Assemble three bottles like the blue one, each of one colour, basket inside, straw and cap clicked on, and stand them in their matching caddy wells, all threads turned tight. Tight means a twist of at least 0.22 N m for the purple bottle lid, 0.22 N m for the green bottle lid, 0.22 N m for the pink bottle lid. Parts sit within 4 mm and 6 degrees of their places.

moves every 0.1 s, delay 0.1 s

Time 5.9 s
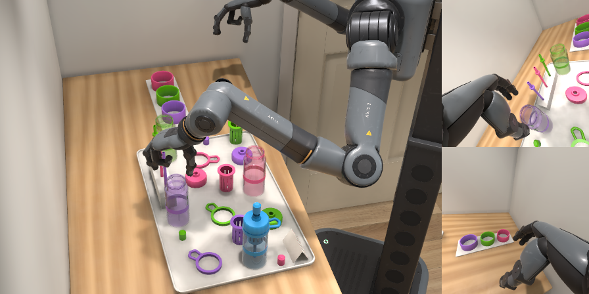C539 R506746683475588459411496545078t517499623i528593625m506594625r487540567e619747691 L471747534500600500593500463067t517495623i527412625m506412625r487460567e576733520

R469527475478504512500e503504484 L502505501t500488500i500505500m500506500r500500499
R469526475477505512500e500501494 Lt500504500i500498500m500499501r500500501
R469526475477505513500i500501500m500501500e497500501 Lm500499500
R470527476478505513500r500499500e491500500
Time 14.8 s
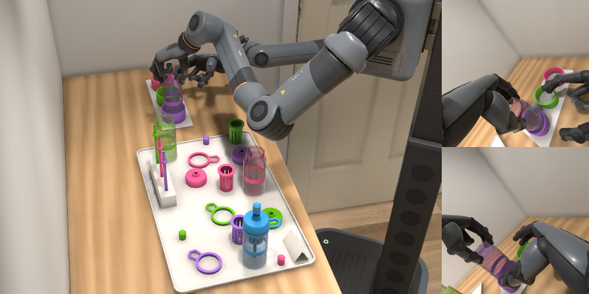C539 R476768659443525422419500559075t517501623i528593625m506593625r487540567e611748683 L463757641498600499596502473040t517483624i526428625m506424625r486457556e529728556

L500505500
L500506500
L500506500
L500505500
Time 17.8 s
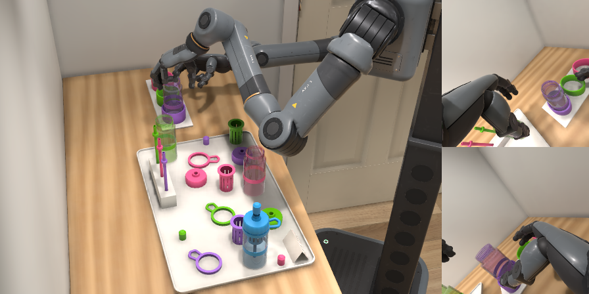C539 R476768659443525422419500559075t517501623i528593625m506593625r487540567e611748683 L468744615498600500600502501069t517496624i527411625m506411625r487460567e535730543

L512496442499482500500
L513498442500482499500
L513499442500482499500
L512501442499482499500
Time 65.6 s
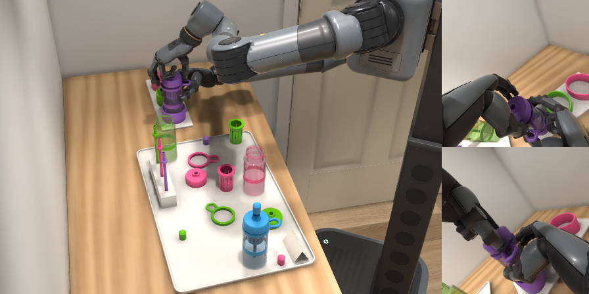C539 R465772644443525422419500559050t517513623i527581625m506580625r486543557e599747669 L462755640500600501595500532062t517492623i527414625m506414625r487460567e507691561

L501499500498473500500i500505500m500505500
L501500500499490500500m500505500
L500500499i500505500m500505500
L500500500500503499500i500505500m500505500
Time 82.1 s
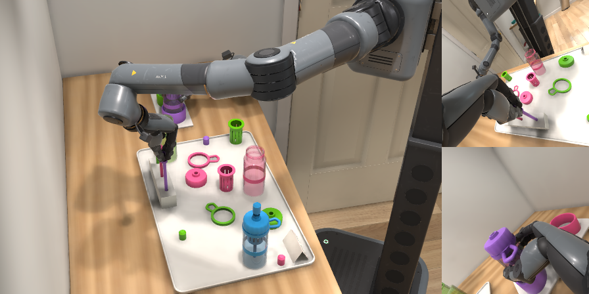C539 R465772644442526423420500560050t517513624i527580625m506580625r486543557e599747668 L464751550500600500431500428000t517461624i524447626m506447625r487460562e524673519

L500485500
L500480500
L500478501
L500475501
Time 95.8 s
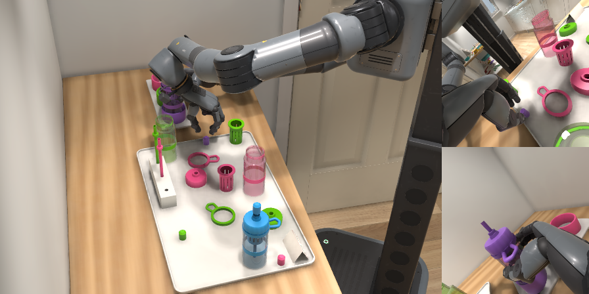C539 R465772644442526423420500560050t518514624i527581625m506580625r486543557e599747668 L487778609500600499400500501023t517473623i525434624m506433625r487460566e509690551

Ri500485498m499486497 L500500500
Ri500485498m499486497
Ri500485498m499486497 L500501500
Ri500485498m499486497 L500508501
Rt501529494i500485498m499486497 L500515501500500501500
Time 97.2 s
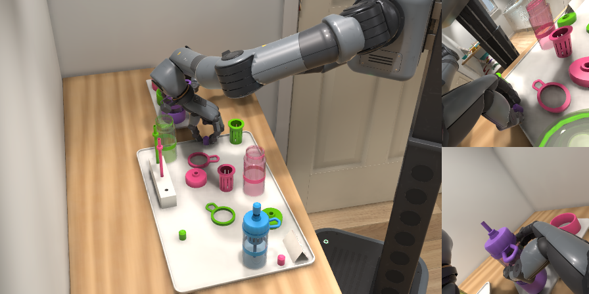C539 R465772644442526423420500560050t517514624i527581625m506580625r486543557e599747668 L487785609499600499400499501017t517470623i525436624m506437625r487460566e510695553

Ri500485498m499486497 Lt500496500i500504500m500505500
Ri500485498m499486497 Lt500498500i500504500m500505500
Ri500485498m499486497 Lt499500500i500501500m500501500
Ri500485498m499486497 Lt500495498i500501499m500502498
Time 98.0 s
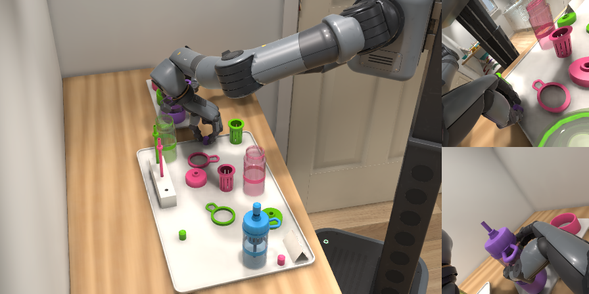C539 R465772644442526423420500560050t517514624i527581625m506580625r486543557e599747668 L487785609499600499400499501010t517466623i525439624m506440625r487460564e510695553

Ri500485498m499486497 Lt501489497r500500497
Ri500485498m499486497
Ri500485498m499486497 Lr500500497
Ri500485498m499486497 L500498500
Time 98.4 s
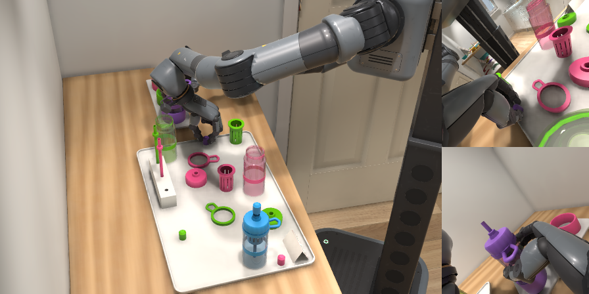C539 R465772644442526423420500560050t517514624i527581625m506580625r486543557e599747668 L487785609499600499400499501010t517466623i525440624m506440625r487460561e510695553

Ri500485498m499486497 L500490500
Ri500485498m499486497 L499480501r500499498
Ri500485498m499486497 L498468503500498500500
Ri500485498m499486497 L496457505500496499500e497479492
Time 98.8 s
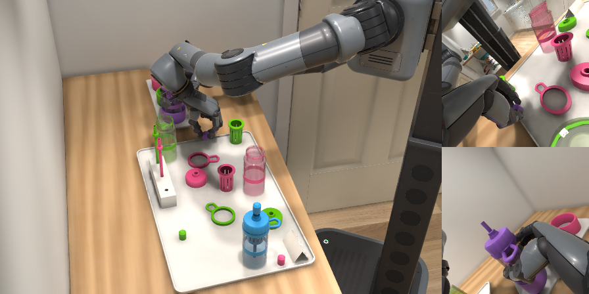C539 R465772644442526423420500560050t517514624i527581625m506580625r486543557e599747668 L487780610499600499400499500010t517466623i525440624m506440625r487459558e509693552

Ri500485498m499486497 L491450510500492499500r500499499e496476496
Rt502530494i500485498m499486497 L487449516500487500500e497477498
Ri500485498m499486497 L482451523500482500500e497481503
Ri500485498m499486497 L478455528500478499500e496485510
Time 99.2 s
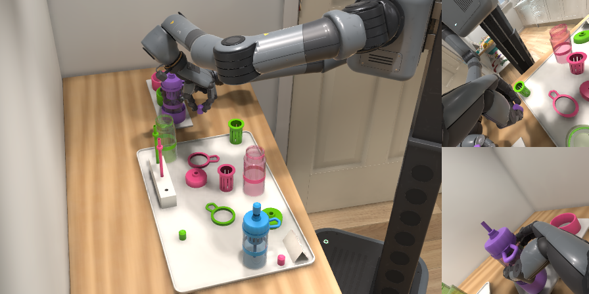C539 R465772644442526423420500560050t517514624i527581625m506580625r486543557e599746669 L483758615499600500401499485010t517466623i525440624m506440625r487458557e508684549

Ri500485498m499486497 L474461533500475499500e496488515
Ri500485498m499486497 L472467537501472500500e495490519
Ri500485498m499486497 L471474538501471500500e496492520
Ri500485498m499486497 L472480535501472500500e496495521
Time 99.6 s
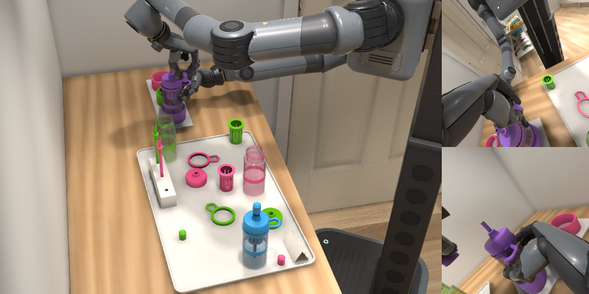C539 R465772644442526423420500560050t517513624i527581625m506580625r486543557e599746668 L472742630500600500414500449010t517466623i525440624m506440625r487458557e506678555

Ri500485498m499486497 L478487528500478500500e498497517
Ri500485498m499486497 L485493519500485500500e499497511
Ri500485498m499486497 L491498510501492501500
Ri500485498m499486497
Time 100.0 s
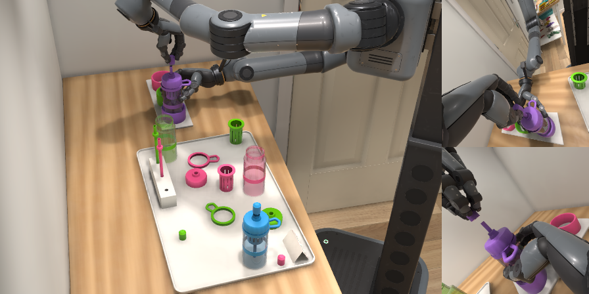C539 R465772644442525423420500560050t517513624i527581625m506580625r486543557e599747668 L463737640500600500432500426010t517466623i525440624m506440625r487458557e505676563

Ri500485498m499486497
Ri500485498m499486497
Ri500485498m499486497
Ri500485498m499486497
Ri500485498m499486497 L500501500500500499500
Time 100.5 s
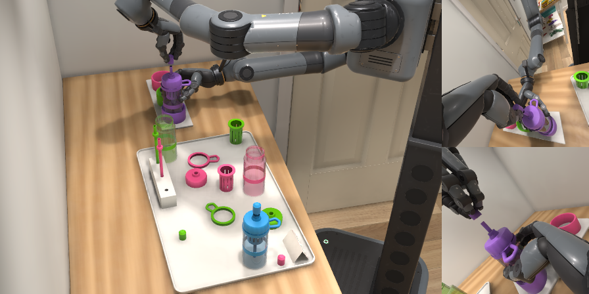C539 R465772644442526423420500560050t517513624i527581625m506580625r486543557e599747668 L463737640500600501433500426010t517466623i525440624m506440625r487458557e505676563

Ri500485498m499486497 L499503499501500496500
Ri500485498m499486497 L499505499501500495500
Ri500485498m499486497 L499506500501500497500
Ri500485498m499486497 L499505500500500498500
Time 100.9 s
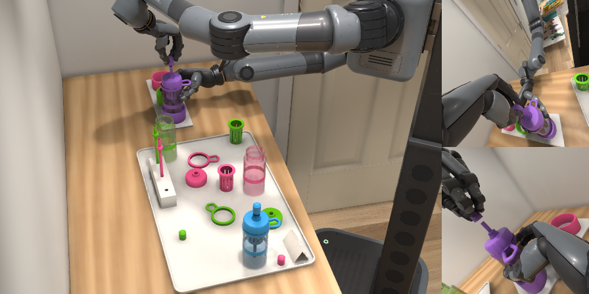C539 R465772644442526423420500560050t517513624i527581625m506580625r486543557e599747668 L463738640505600502433504426010t517466623i525440624m506440625r487458557e505678565

Ri500485498m499486497 L500504500
Ri500485498m499486497 L500505500
Ri500485498m499486497 L500505500
Ri500485498m499486497 L500505500
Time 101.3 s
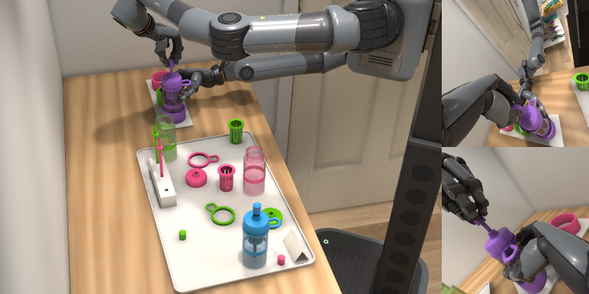C539 R465772644442526423420500560050t517513624i527581625m506580625r486543557e599747668 L463740640506600502433505426010t517466623i525440624m506440625r487458557e505679566

Ri500485498m499486497 L500505500
Ri500485498m499486497 L500505500
Ri500485498m499486497 L500505500
Ri500485498m499486497 L500504500
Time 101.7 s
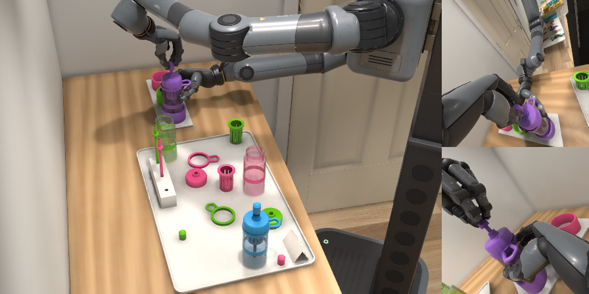C539 R465772644442526423420500560050t517513624i527581625m506580625r486543557e599747668 L463742640506600502433505426010t517466623i525440624m506440625r487458557e505680567

Ri500485498m499486497
Ri500485498m499486497
Ri500485498m499486497
Ri500485498m499486497
Ri500485498m499486497 L500501500t502484495i499509498m500510496r500499500
Ri500485498m499486497 L500503500t502483494i499509497m500510495
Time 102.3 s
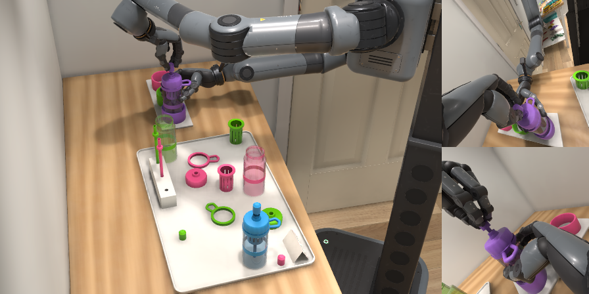C539 R465772644442526423420500560050t517513624i527581625m506580625r486543557e599747668 L463743640506600502433505426010t517466623i525440624m506440625r487458557e505681567

Ri500485498m499486497 L500505500
Ri500485498m499486497 L500506501t502483494
Ri500485498m499485497 L500507501
Ri500485498m499485497 L500508500500500500500
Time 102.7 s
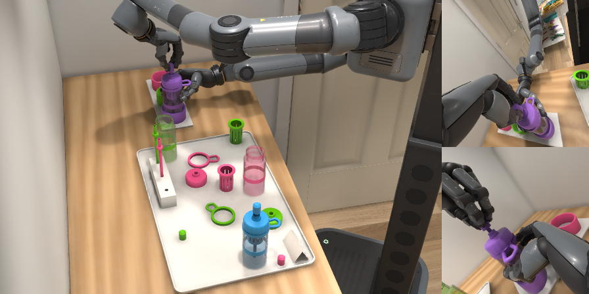C539 R465772644442526423420500560050t517514624i527581625m506580625r486543557e599747668 L463744640506600502433505426008t517466623i525441624m506442624r486457557e505681567

Rt503530494i500485498m499485497 L500509500
Ri500485498m499485497
Ri500485498m499485497
Ri500485498m499485497
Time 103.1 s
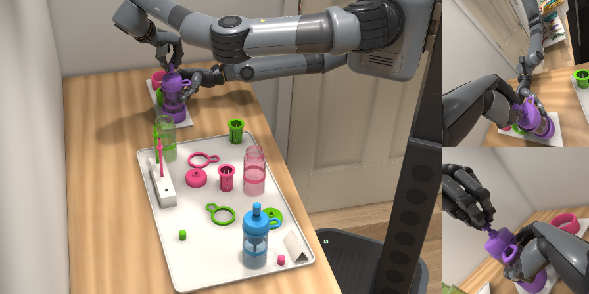C539 R465772644442526423420500560050t517514624i527581625m506581625r486543557e599747668 L463744640505600502433505426008t517466623i525441624m506442623r486457557e505682567

Ri500485498m499485497
Ri500485498m499485497 L499506500t501487496i500506498m500506498r500500499
Ri500485498m499485497 L499504500t500490497i500504499m500505499
Ri500485498m499485497 L500502500t500492498m500504499
Ri500485498m499485497 L500500500t500494498i500503499m500503499
Ri500485498m499485497 L500498500t500495499i500503499m500503499
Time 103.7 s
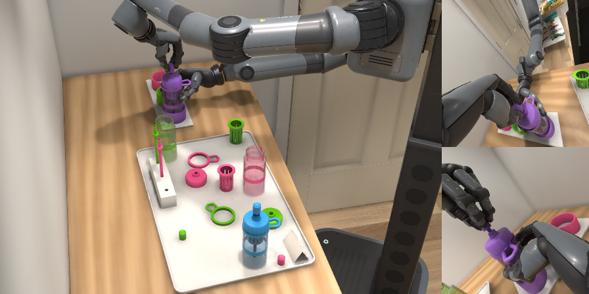C539 R465772644442526423420500560050t517514624i527581625m506580625r486543557e599747668 L463744640505600502433505426009t517466623i525440624m506441624r486457556e505681567

Ri500485498m499485497 L500496500t500495499i500502499r500500501
Ri500485498m499485497 L500495500t500495499m500502499r500501502
Ri500485498m499485497 Lt500495499i500502500
Ri500485498m499486497 Lt500496499r500501502
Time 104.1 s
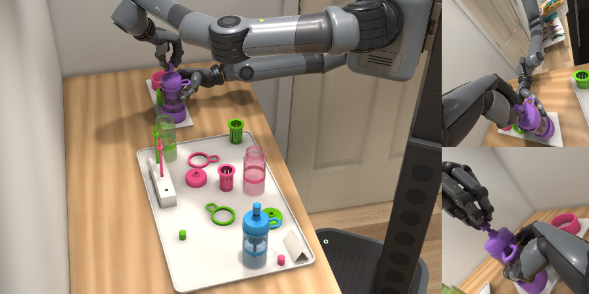C539 R465771644442525423420500560050t518514624i527581625m506580625r486543557e599747668 L462743640506600502433505426011t517467624i525440624m506441625r487458557e505681566

Ri500485498m499486497 Lr500500502
Ri500485498m499485497 Lr500500502
Rt501515498i500492499m499492499 Lt500498500i500501500m500501500r500500501
Rt499500500i500499500m500499500 Lt500499500i500499500m500499500r500500499
Rt500499500i500501500m500501500 Lt500501500
Rt500499500i500502500m500502500 Lt500502500i500498500m500498500
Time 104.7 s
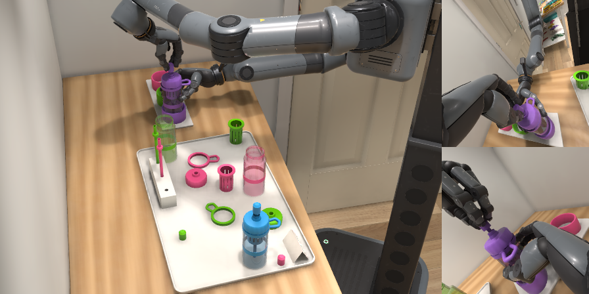C539 R465772644442526423420500560052t518512624i527581625m506581625r486543557e599747668 L463743640506600502433505426012t517468624i525439625m506440625r487458559e505681567

Rt500499500i500502500m500502500 Li500498500m500498500
Rt500498500i500503500m500503500 Lt500503500i500497500m500497500
Rt500493500i501507500m500507500r500499504 Lt500505500i501494500m500494500r500501503
Ri500505500m500505500r500498506 Lr500501505
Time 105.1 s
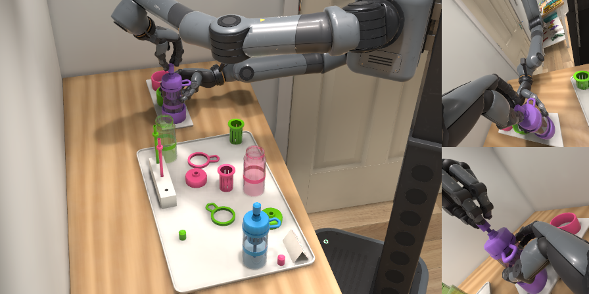C539 R465772644442526422420500560057t518510624i527584625m506583625r486543557e599747668 L463743640506600502433505426017t517470624i525437625m506437625r487458558e505681566

Rt499496500i500502500r500498507 Li500497500r500501506
Rt499500500r500499505 Lr500501505
Rr500500504
Rr500500503 Lr500500502
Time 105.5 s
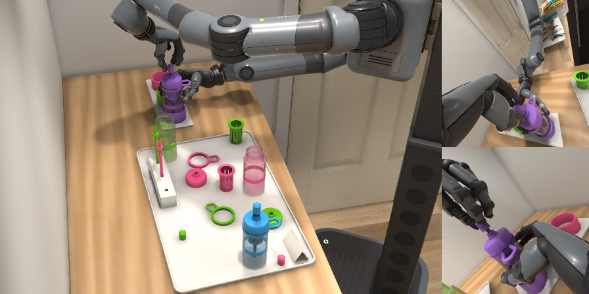C539 R465772644442525422420500560067t517505624i527588625m506588625r487540564e599747668 L463743640506600502433505426026t517474624i525432625m506432625r487459564e505681566

R503499504t500495500i500505500m500505500 L500495498t500504500i500496500m500496500
R507498511e507500514 L500486495t500509500i501491500m500490500
R511498517 L500480484500500501500t500515500i501486500m500485500
R512498520 L500481469t500515500i501486500m500485500e503486469
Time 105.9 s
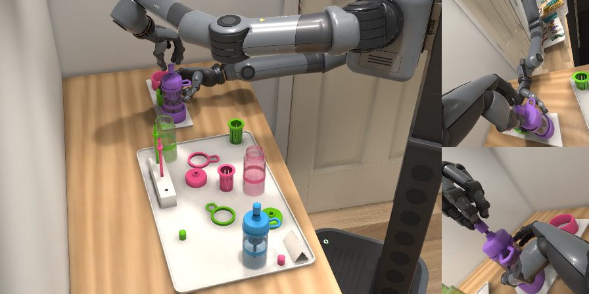C539 R466771646442526423420500560073t517502624i528591625m506591625r487540566e601747671 L462740639506600502433505426033t517478624i526429625m506429625r487460566e505679565

R511497523 L499489455499500502500e505488462
R508497527 L498498446e508492458
R505498533500500499500 L498508444500500501500e511498461
R502497538 L497514446499500502500i500499500e512499465
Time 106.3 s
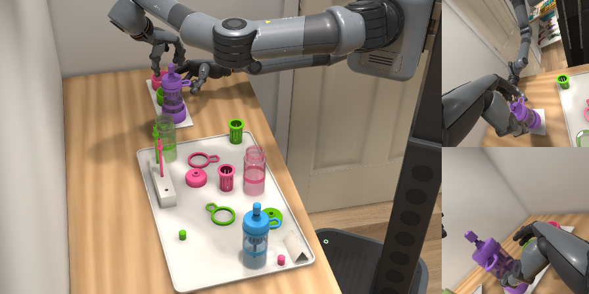C539 R471770656442526423420500560076t517500624i528592625m506593625r487540567e605748681 L462735622503600501433503426061t517492624i527415625m506414625r487459566e507675550

R500498540 L498520450e512503470
R500499541 L499523455499500501500e511504476
R500498537 L499523465
R500499529 L499521478
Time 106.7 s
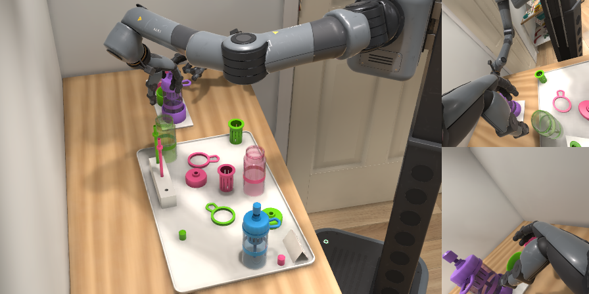C539 R471769672443526422420500559076t517500624i528592625m506593625r487540567e605743697 L461743600500600501433501425062t517493624i527414625m506414625r487459566e512675536

R499499518 L499515490500500501500
R499500508500501500500
L501501500
hold
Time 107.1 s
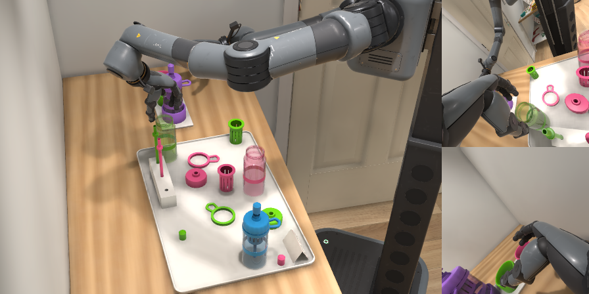C539 R471769681442526423420500560076t517500624i528592625m506593625r487540567e604739705 L461749594499600501433500425062t517493624i527414625m506414625r487459566e514678534

hold
hold
L500506500499500500500
L500512500
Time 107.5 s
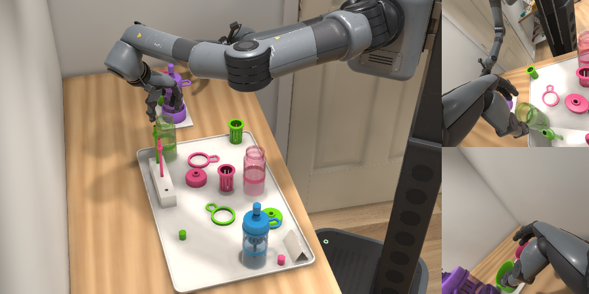C539 R471769680442526423420500560076t517500624i528592625m506593625r487540567e605739705 L461749594499600501433500425062t517493624i527414625m506414625r487459566e514677534

L500516499
L499516499500501500500
L500515500
L500513500500500500500
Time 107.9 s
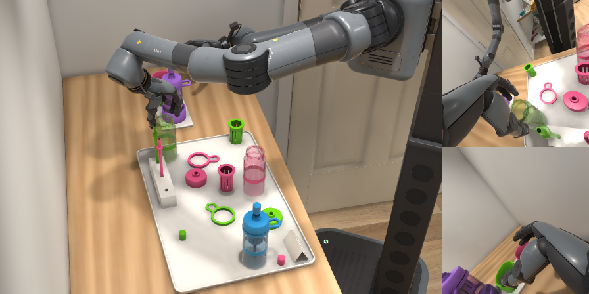C539 R471769680442526423420500560076t517500624i528592625m506593625r487540567e605739705 L461755593499600500433499426062t517493624i527414625m506414625r487459566e513680535

R501500500 L500507500
hold
hold
Lt500497500i500503500m500505500
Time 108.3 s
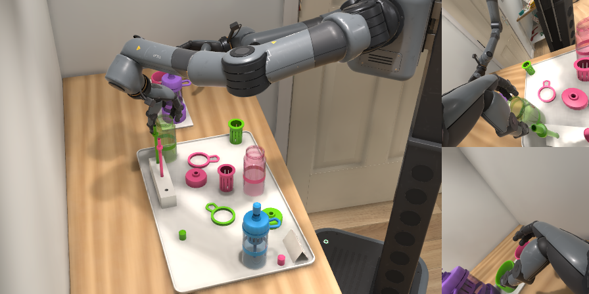C539 R471769680442526423420500560076t517500624i528592625m506593625r487540567e605739705 L461759593499600500433499426062t517493624i527414625m506414625r487459566e513682536

hold
Li500504500m500505500
Lt500497500i500504500m500505500
Lt500497500i500504500m500505500
